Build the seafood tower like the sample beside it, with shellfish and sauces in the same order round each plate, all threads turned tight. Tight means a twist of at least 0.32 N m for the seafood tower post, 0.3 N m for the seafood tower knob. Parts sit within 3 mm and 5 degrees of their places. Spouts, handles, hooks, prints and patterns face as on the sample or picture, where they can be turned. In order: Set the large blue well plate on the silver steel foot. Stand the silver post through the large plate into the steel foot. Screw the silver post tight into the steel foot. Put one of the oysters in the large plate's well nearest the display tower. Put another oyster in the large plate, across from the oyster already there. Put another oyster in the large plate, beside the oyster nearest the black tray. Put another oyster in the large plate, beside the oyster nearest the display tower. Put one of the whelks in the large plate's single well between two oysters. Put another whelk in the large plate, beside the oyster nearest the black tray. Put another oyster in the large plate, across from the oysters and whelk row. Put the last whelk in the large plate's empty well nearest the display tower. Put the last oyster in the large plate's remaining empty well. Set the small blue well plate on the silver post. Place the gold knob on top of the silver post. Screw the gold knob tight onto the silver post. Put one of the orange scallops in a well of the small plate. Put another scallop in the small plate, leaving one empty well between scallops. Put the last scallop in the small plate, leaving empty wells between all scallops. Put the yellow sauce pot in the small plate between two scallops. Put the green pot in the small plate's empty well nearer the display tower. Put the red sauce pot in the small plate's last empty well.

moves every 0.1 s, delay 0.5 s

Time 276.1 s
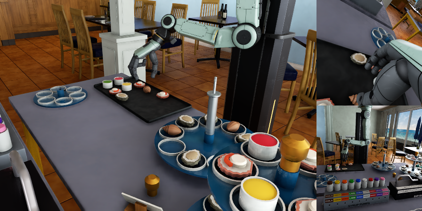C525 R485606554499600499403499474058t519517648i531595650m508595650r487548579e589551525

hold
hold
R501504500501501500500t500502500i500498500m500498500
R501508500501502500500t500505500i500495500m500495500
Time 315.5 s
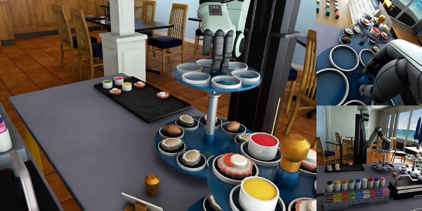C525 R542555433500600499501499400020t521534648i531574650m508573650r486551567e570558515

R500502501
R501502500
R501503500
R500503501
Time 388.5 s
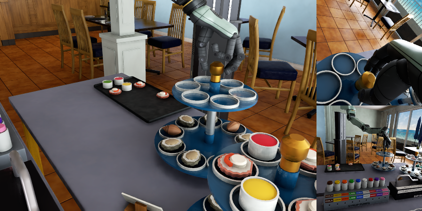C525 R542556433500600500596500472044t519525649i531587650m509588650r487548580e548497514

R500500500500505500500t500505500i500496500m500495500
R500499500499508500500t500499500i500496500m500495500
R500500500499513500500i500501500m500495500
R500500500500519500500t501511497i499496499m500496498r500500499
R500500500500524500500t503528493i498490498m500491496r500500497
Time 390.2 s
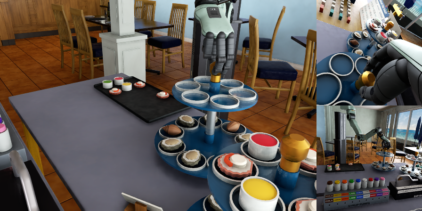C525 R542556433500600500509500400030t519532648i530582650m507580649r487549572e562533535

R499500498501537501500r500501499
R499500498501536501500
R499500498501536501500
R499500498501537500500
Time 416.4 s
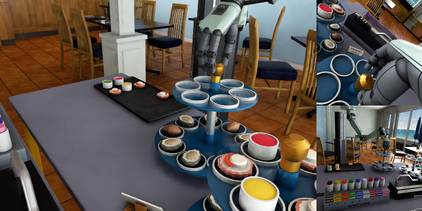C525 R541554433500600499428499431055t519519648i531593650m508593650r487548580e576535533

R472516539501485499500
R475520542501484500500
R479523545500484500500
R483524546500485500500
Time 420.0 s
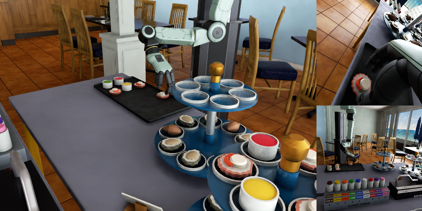C525 R507618546500600500554500416062t520516648i531597650m508598650r487548580e569559594

Rt501506500i499499500m500499499r500500498
Rt501512499i499498499m500498499r500500496
Rt501509500
Rt500505500i500498500m500498500r500500496
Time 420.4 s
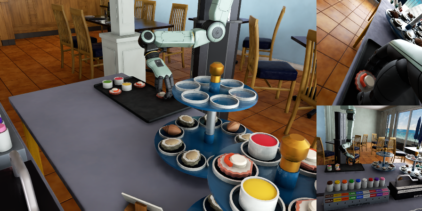C525 R507623546500600500554500416054t519519648i531592650m508592650r487548580e568559593

Ri500497500r500500497
Rr500501497
hold
hold
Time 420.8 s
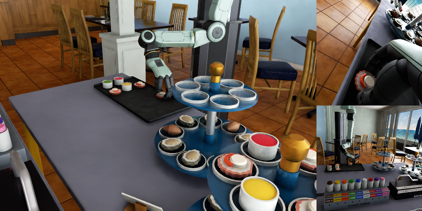C525 R507623546499600500554501416052t519520648i531591650m508591650r487548578e569559593

R501495500
R502487498
R505478490t500507499i500496499m500496499
R509472482
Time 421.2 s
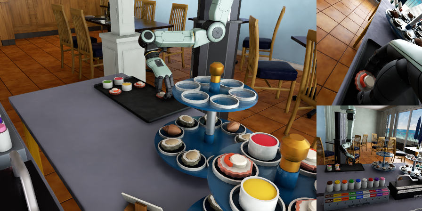C525 R507623546499600500554501416052t519520649i531591650m508591650r487549573e569559593

R514470473500501499500i500496500
R517469466t501507499
R518470463499502500500
R518471462499502500500
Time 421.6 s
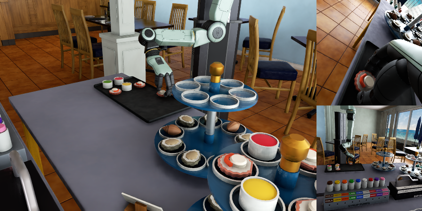C525 R508619545499600500554501416052t519520649i531591650m508591650r487549573e569559594

R519471462
R519471462499502499500
R519471462
R519472462499502499500
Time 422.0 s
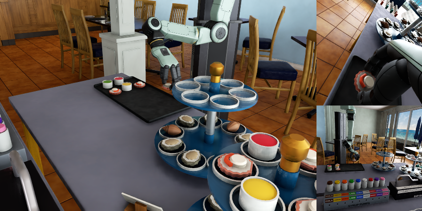C525 R514605532499600501553501415051t519520649i531590650m508591650r487549573e571559591

R519472462
R519472462500502500500
R519472462
R519473461499501500500
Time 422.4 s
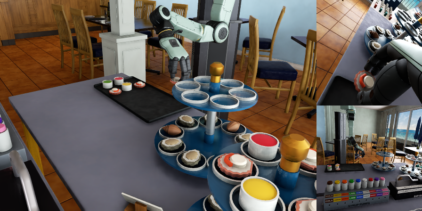C525 R522592515500600500550501413051t519520648i531590650m508591650r487549573e571559587

R519474460499502499500
R519475460499502499500
R520476460499502500500
R521477459499502500500
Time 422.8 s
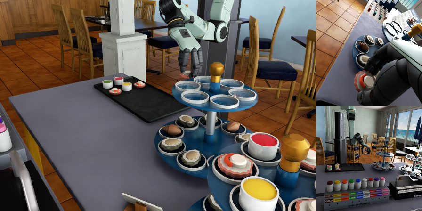C525 R531580498499600501548501412051t519520648i531590650m508591650r487549573e568557579

R521480458499502500500
R521484457499502500500
R522491457
R521499458499502500500
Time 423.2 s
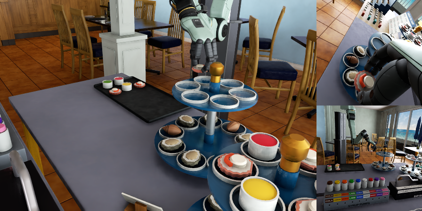C525 R540568480500600501545501411051t519520648i531590650m508591650r487549573e565553567

R518506464
R514510472499501500500
R508512484
R503511493
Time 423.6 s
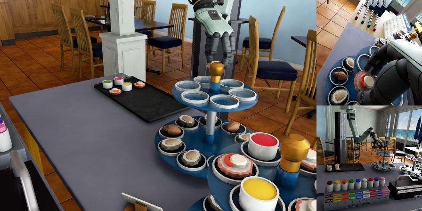C525 R549560461500600501543501410051t519520648i531590650m508591650r487549573e565547554

R500508499
hold
hold
hold
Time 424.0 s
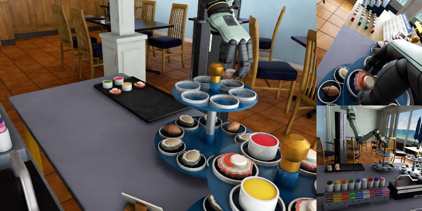C525 R557563446500600501541501409051t519520648i531591650m508591650r487549573e568542544

R499503499
R499507498500501500500
hold
hold
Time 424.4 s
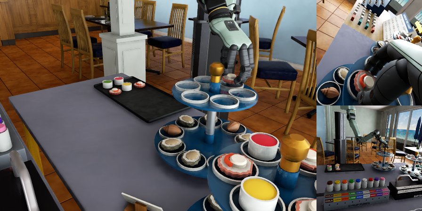C525 R557566445500600500541500409051t519520648i531590650m508591650r487549573e568543544

hold
hold
R500502501t500505500i499497500m500498500
R500503501500499500500t500502500i500499500m500499500
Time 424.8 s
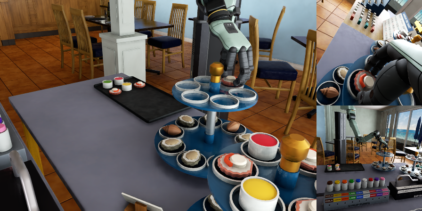C525 R557568445500600500540500408051t519520648i531590650m508591650r487549573e568543545

Rt500499500i500501500m500501500
hold
Rt500499500i500501500m500501500
R500499500t500499500i500501500m500501500
R500493500t500497500i500503500m500503500
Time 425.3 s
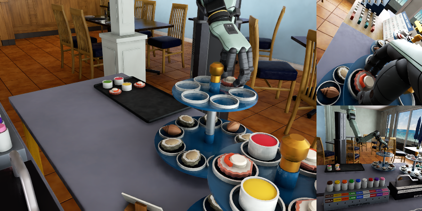C525 R557568445500600500540500409052t519520649i531591650m508591650r487549573e569543545

R500487501t500493500i500507500m500507500r500500502
R496484506t500491500i500510500m500509500r500499504
R491484514i500508500m500508500r500499505
R485488526r500500504
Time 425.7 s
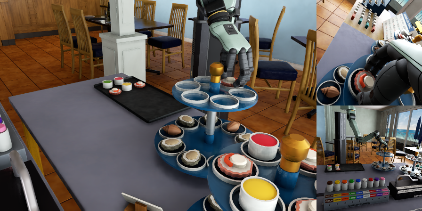C525 R557568445500600500541500409054t519519649i531592650m508592650r487549573e568543545

R479493537r500500503
R475498543
R473501545
R473506545
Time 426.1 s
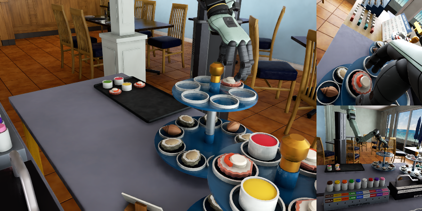C525 R556563447500600500541500409070t519511649i531600650m508600650r487549576e568542544

R474510544
R474513544
R474515544
R474517543
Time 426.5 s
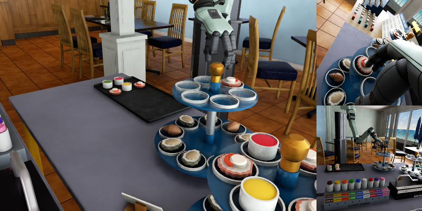C525 R546560464500600499541499409075t519509649i531603650m508603650r487548579e565546552

R474518543
R475518542
R475519542
R475520542
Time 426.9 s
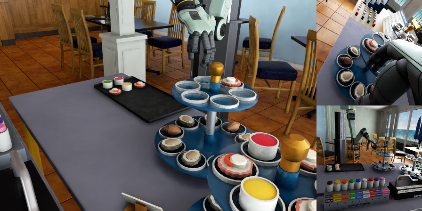C525 R534564483500600499541499409075t519509649i531603650m508603650r487548579e563552565

R475521542
R475521541
R476521541
R475521541
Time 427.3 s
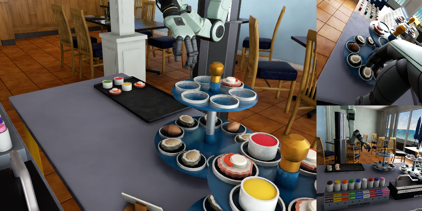C525 R523572502500600499541499409075t519509649i531603650m508603650r487548579e563555576

R475521541
R476521541
R476521541
R475520541
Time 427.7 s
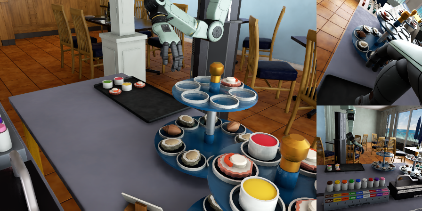C525 R512581521500600499541499409075t519509649i531603650m508603650r487548579e564557585

R475520541
R475521541
R475521541
R475521541
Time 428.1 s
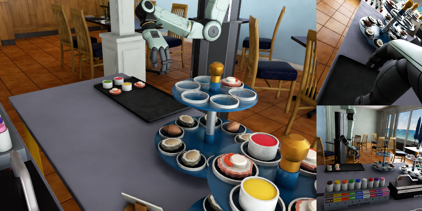C525 R501590539500600499541499409075t519509649i531603650m508603650r487548579e562557590

R475521540
R478521536
R482520530
R488517520
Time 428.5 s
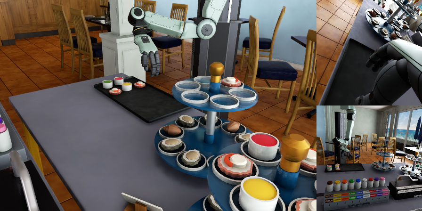C525 R490600558501600499541499409075t519509649i531603650m508603650r487548579e557556595

R493513511
R497507504
hold
hold
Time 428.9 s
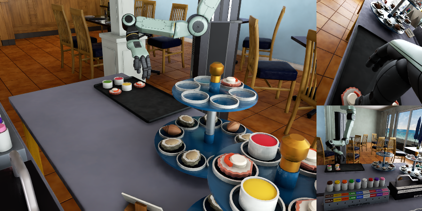C525 R481608573501600499541499409075t519509649i531603650m508603650r487548579e549553600

R501500500
R500501500t500502500i499499500m500498500
R499505500t500506500i499496500m500495500
R499510500500501500500
